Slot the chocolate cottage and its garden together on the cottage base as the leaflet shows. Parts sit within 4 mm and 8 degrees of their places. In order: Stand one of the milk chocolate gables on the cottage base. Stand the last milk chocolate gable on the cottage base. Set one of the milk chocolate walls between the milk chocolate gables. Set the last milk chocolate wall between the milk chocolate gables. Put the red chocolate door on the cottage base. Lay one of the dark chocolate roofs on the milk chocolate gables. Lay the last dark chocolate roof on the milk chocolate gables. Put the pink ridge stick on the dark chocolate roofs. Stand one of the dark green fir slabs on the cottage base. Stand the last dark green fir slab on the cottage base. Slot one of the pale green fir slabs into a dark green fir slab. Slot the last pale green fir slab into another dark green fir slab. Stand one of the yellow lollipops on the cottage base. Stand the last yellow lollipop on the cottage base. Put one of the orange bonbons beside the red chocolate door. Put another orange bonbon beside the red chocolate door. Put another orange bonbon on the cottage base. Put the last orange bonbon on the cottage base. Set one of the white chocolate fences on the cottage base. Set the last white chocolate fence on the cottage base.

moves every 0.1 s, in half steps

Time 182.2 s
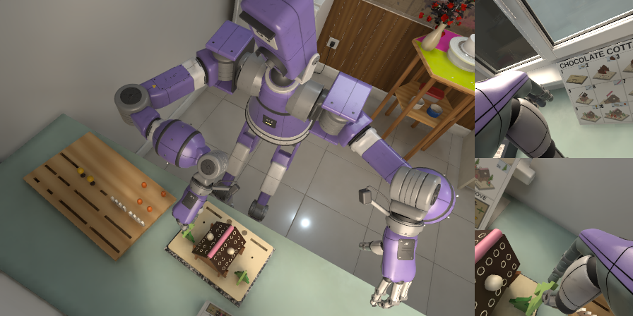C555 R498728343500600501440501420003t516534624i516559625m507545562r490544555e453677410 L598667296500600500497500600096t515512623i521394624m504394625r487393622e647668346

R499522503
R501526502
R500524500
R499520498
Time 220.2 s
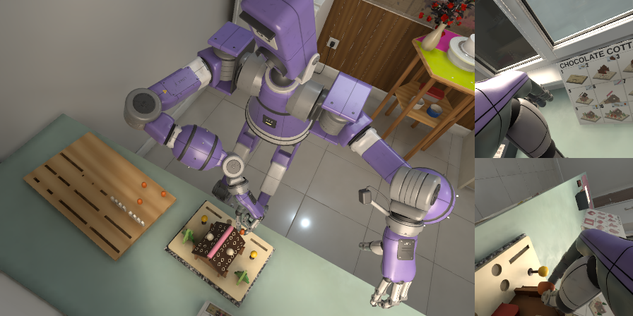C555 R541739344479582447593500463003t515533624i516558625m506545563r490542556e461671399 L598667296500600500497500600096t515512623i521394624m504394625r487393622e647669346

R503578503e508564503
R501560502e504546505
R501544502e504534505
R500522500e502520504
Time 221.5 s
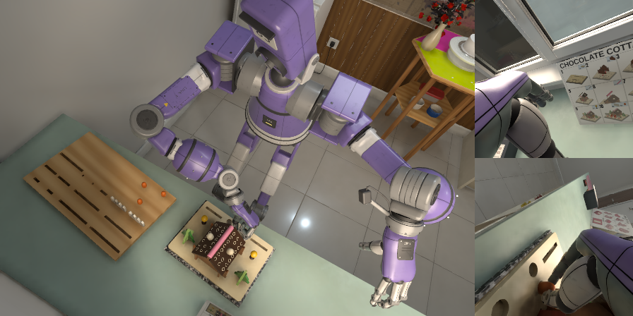C555 R541755345482583448593497464003t515533624i516558625m506545563r490542556e462685401 L598667296500600500497500600096t515512623i521394624m504394625r487393622e647669346

R500508500
R500508500
R500506500
R500500500
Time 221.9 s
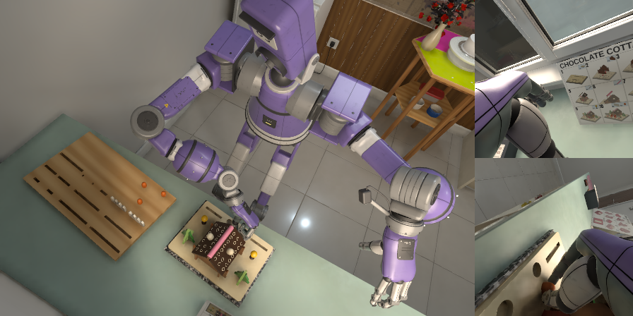C555 R541756345482583447593497464003t514533624i516558625m506545563r490542556e462686401 L598667296500600500497500600096t515512623i521394624m504394625r487393622e647669346

Rt504513496i502488496r499501499
hold
hold
hold
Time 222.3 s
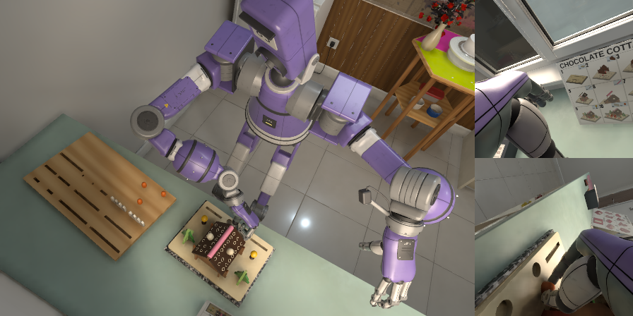C555 R541756345482583447593497464003t515533624i516559625m506545563r489543555e462686401 L598667296500600500497500600096t515512623i521394624m504394625r487393622e647669346

hold
Rt502510497i502491497
Rt501503499i501497499
Rt500499500i500501500
Ri499501500
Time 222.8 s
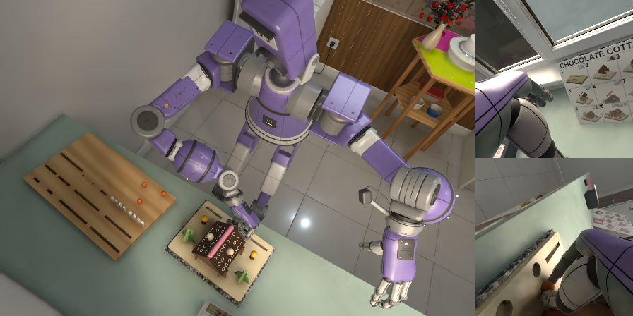C555 R541756345482583447593497464005t515533624i516560626m506545563r489543555e462686401 L598667296500600500497500600096t515512623i521394624m504394625r487393622e647669346

Rt500498500i499501500
Rt500497500i499502500
Rt501496500i500503499
Rt501496500
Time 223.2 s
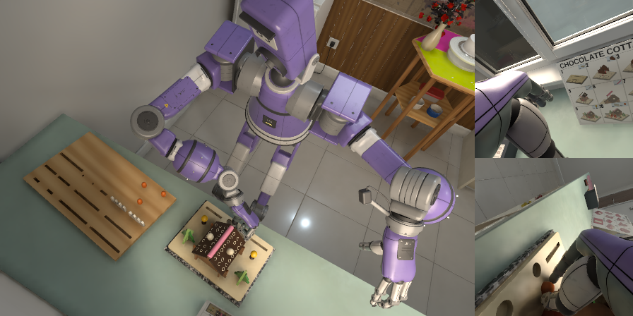C555 R541756345482583447593497464008t515530624i515562626m507545563r489543555e462686401 L598667296500600500497500600096t515512623i521394624m504394625r487393622e647669346

Ri500501500
Rt501497500
hold
R500494500
R500486500
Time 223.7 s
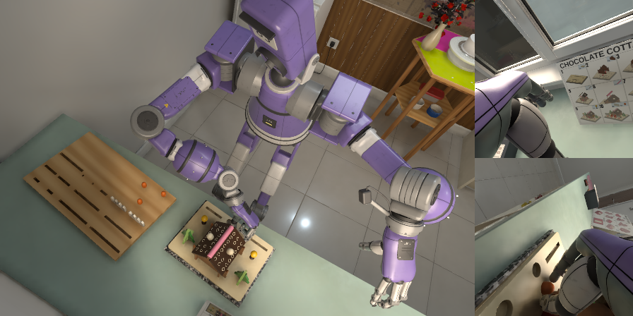C555 R541756345482583448593497464012t516527624i515564626m507545563r489543555e462685401 L598667296500600500497500600096t515512623i521394624m504394625r487393622e647669346

R500484500t500502501i500501500m500499503r500499503
R500488500m500500504r501497506
R500492500t499502500m500498506r501497507
Rm500500507r500499506
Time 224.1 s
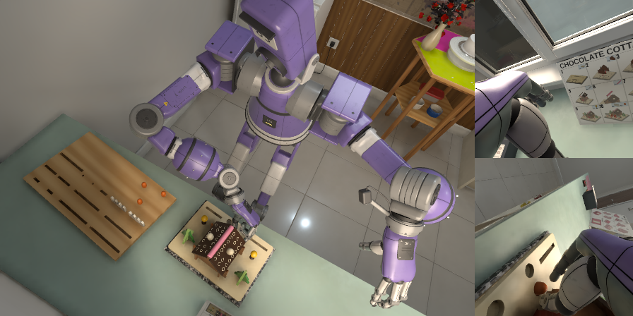C555 R541753345482583447593497464011t516529625i515565626m507543567r490540561e462683401 L598667296500600500497500600096t515512623i521394624m504394625r487393622e647669346

Rm500500504r500500504
Rm500501504r500500503
R500498500
R500482500
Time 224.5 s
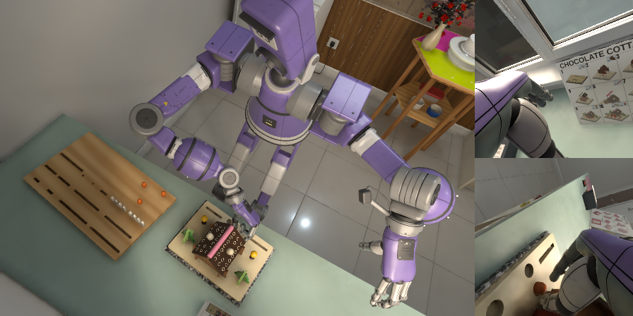C555 R541753345482583448593497464010t515529624i515565626m507544573r490540566e462683401 L598667296500600500497500600096t515512623i521394624m504394625r487393622e647669346

R497464499m500500501
R497444499
R498428501
R494412500e491418499
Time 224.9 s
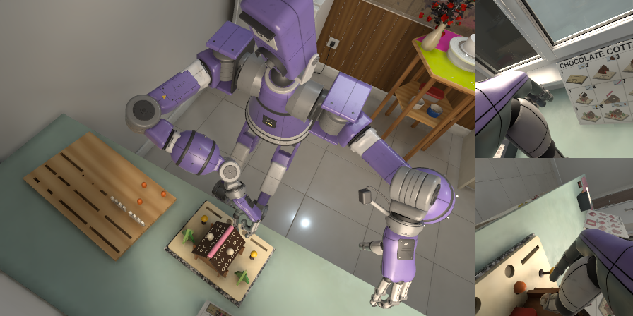C555 R541741345482583447593497464010t515529624i515565626m507543574r490540566e460674401 L598667296500600500497500600096t515512623i521394624m504394625r487393622e647669346

R487400499500502500500e490404506
R478398498500504500500e485404521
R467402498500506500500e485410532
R445412499500508500500e477416549
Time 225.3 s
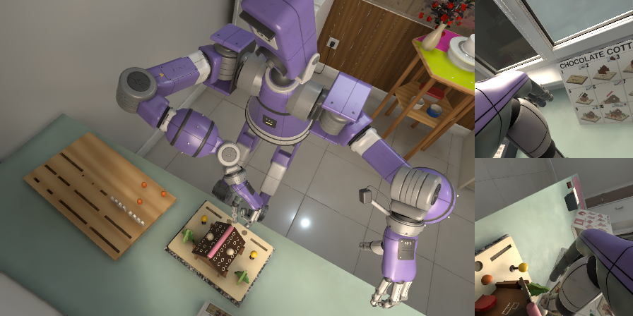C555 R536719345481583447592497462010t515529624i515565626m507544574r490540566e457654405 L598667296500600500497500600096t515512623i521394624m504394625r487393622e647669346

R429436501502510499500
R413468499500514500500
R400504500501516502500
R399526501501516502500
